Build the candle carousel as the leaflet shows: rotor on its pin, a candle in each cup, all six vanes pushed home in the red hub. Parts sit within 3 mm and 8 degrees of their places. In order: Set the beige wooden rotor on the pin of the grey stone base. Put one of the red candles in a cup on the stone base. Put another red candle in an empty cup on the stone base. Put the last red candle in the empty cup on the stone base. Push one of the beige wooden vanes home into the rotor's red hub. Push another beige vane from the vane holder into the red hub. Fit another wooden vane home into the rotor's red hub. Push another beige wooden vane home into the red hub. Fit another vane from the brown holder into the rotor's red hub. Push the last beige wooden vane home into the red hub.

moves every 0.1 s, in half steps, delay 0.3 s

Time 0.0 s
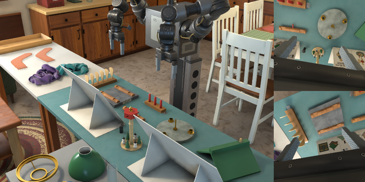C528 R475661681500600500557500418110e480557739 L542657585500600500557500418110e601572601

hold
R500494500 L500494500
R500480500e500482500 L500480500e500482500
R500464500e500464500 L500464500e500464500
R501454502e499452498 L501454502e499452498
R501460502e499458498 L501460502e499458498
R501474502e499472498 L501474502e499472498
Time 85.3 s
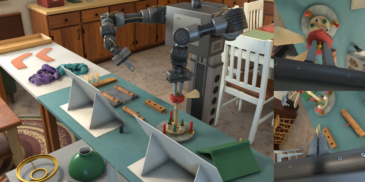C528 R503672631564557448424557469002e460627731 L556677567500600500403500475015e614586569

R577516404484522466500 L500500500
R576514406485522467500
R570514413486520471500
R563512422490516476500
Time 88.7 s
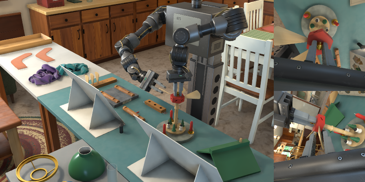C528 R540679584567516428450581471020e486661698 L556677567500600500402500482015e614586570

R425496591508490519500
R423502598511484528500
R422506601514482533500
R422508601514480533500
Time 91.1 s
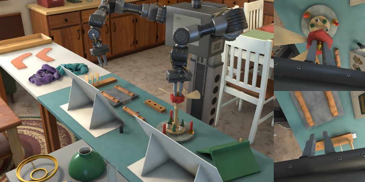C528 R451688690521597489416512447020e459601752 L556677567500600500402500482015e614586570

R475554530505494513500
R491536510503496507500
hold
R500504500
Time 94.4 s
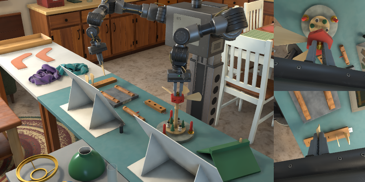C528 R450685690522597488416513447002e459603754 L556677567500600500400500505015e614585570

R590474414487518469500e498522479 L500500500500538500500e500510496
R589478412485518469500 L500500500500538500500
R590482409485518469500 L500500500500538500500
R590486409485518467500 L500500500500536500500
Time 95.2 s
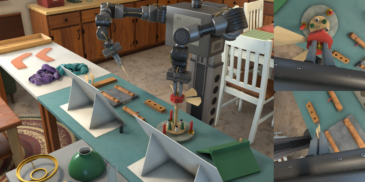C528 R485674657553577465416540462002e458611745 L556677567500600500414500551015e614586570

R587498406485520469500 L501500502500526500500
R584502405485520467500 L501500502500524500500
R582502404485520467500 L500500500500518500500
R578506406485520467500e527580450 L500500500500514500500e501506497
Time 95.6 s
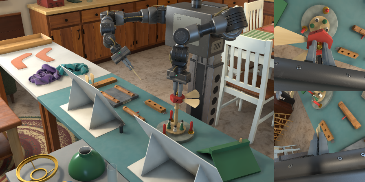C528 R501673639562562452422554468002e458624737 L556677567500600500426500568015e613585570

R577508404485520467500 L500500500500510500500
R577512402485520467500 L502500499500506500500e502514495
R571514400486522467500
R565516400487522469500
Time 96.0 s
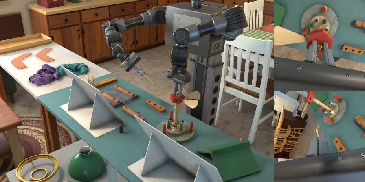C528 R517674621567543440431567471002e462638728 L556677567500600500435500576015e613585570

R558518403488520470500 L500500500
R549520413488516477500
R538516435492510486500
R528510456
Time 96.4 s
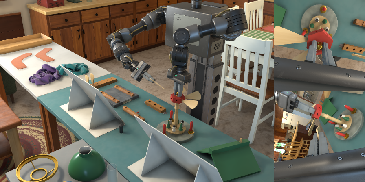C528 R530676602566523429443578473002e471655716 L556677567500600500436500577015e614587569

R515506479
hold
hold
L500500500500502500500
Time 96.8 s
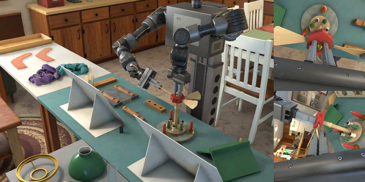C528 R537678590564514424449581472002e481664707 L556677567500600500436500577015e614587569

hold
hold
hold
hold
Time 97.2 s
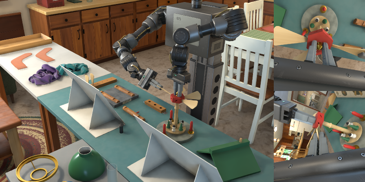C528 R538679590563514424449581472002e482664706 L556677567500600500437500578015e614587569

R500498496
R503496490
R505496487
R508498488
R509500485501498502500
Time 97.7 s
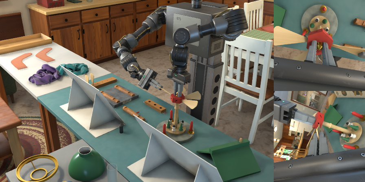C528 R538679590563514424449581473002e482664705 L556677567500600500437500578015e614587569

R512502482503496501500
R512502482503494501500
R510502483503496501500
hold
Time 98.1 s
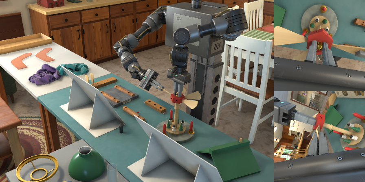C528 R539678587564515425448581472002e483663703 L556677567500600500437500578015e614587569

L499500503
hold
L499500503500500500500
R505500496
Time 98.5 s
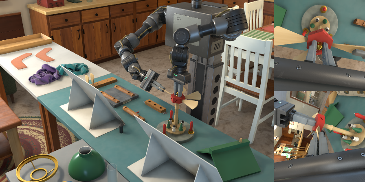C528 R541679585566516426449581472002e485661699 L556677567500600500437500577015e614587569

R505500496500500500518
hold
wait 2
R498500501
hold
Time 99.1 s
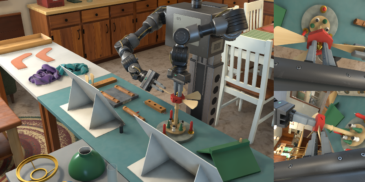C528 R541679584566516427449581472017e485661699 L556677567500600500437500577015e614587569

R492498507
R482496520
R465492540501498502500
R445488561502498504500
R428488579504494509500
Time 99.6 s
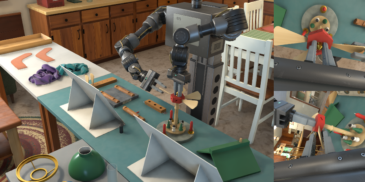C528 R541679584566516427449581472020e485661699 L556677567500600500437500577015e614587569

R421494588508488520500
R417498594512482530500
R415502593514480533500
R413504594514480533500
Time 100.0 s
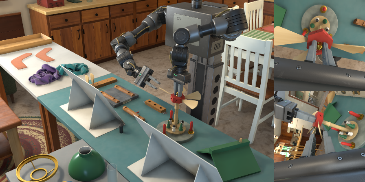C528 R531677595566519428447580472020e477659709 L556677567500600500437500577015e614587569

R412506592514480535500
R410506593514480535500e465406542
R410508593516480534500
R409508593516480534500
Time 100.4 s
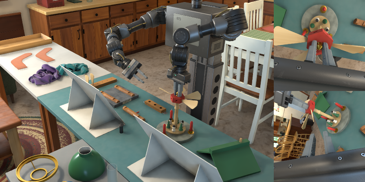C528 R515677613568538437435570471020e466644721 L556677567500600500437500577015e614587569

R408508592514478535500
R406508592514478535500
R406510592516480534500
R406512592516480534500
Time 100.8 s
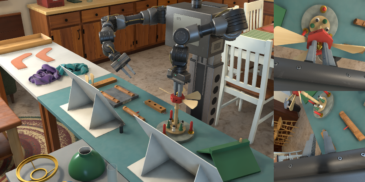C528 R498678631564559450424557469020e460628729 L556677567500600500437500577015e614587569

R404512593514480535500
R404514593514480535500
R404514593514480535500
R404516593516480534500
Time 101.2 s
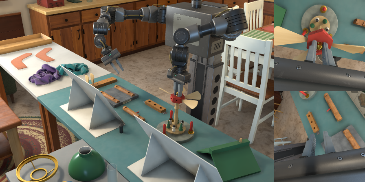C528 R480680648554576464417542463020e459614734 L556677567500600500437500577015e614587569

R402518594516480534500
R404520593514480535500
R406524592514482535500
R408530592514482535500
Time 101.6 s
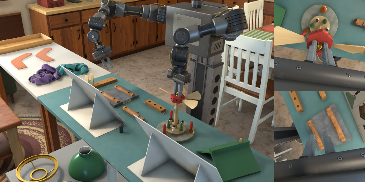C528 R462683666540589477415526455020e460604738 L556677567500600500437500577015e614587569

R408538592514480535500
R418548585514482533500
R433560573512484530500e491532525
R454564551510488524500e489546522
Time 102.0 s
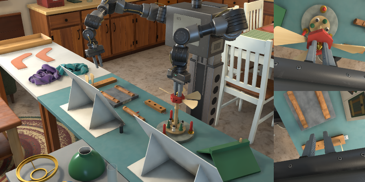C528 R444687684521597490416512446020e460600743 L556677567500600500437500577015e614587569

R475556528e492542507
R489536511e496524502
R497518503501498502500e498512496 L500500500
R500504500
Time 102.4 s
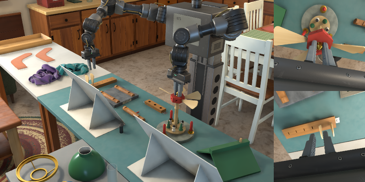C528 R431698698502600498421501438020e458604748 L556677567500600500437500577015e614587569

R502500499501500502500
hold
hold
R500510500
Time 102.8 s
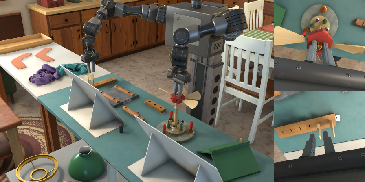C528 R430703699500600500423500437020e458608748 L556677567500600500437500577015e614587569

R500520500
R500532500
R500538500
R500536500
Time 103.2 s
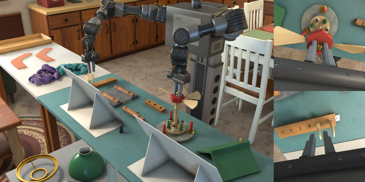C528 R430703699500600500422499437020e458608748 L556677567500600500437500577015e614587569

R501528502
hold
hold
R500500500
